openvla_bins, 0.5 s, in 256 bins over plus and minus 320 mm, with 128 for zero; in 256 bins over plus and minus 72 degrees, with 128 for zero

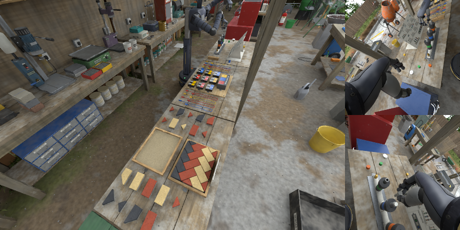R 747 -1274 2117, 5 69 72, 96 -24 17, 6, tips 14 35 125, 25 56 126, 6 56 125, -10 42 56, -22 42 51. L 888 -1685 2306, 5 70 71, -32 -67 67, 60, tips 15 -10 124, 24 -84 125, 6 -84 125, -10 -40 66, -22 -39 59. Base. Camera 959, -5 -69 -72

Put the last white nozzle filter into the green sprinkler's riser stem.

139 120 146 128 128 128 0 128 128 128 128 128 128 128 128 128 128 128 128 128 128 128 128 128 128 128 128 128 159 128 128 128 128 128 128 128 128 128 128 128 128 128 128 128 128 128 128
